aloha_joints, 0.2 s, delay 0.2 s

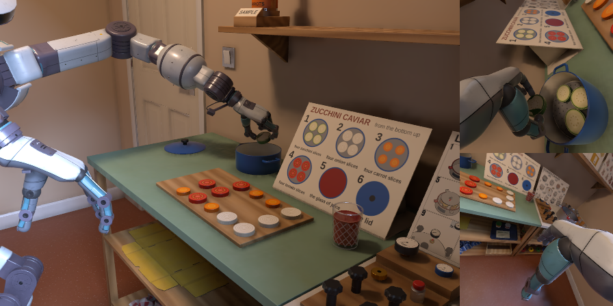R joints 50 135 -39 135 84 -17 41, 490 -491 186, 0 0 -100, 100 0 0, 119, tips 21 -14 152, 30 130 154, 6 130 155. L joints 140 41 -125 84 58 -30 27, 982 275 107, 36 31 -88, -81 57 -14, 33, tips 23 -22 140, 23 -95 141, 9 -54 84. Torso joints 333. Base. Camera 731 -1199 543, 8 95 -32, 100 -9 0
[2.450, 0.717, -2.176, 1.458, 1.009, -0.516, 0.475, 0.27, 0.023, -0.022, 0.140, 0.023, -0.095, 0.141, 0.009, -0.054, 0.084, 0.875, 2.355, -0.686, 2.364, 1.472, -0.297, 0.711, 1.00, 0.021, -0.014, 0.152, 0.030, 0.130, 0.154, 0.006, 0.130, 0.155, 0.333, 0.000, 0.000, 0.000]

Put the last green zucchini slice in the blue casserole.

[2.436, 0.716, -2.173, 1.449, 0.989, -0.506, 0.477, 0.25, 0.023, -0.023, 0.140, 0.023, -0.093, 0.141, 0.009, -0.054, 0.083, 0.874, 2.355, -0.685, 2.363, 1.474, -0.296, 0.709, 1.00, 0.021, -0.014, 0.152, 0.030, 0.130, 0.154, 0.006, 0.130, 0.155, 0.333, 0.000, 0.000, 0.000]
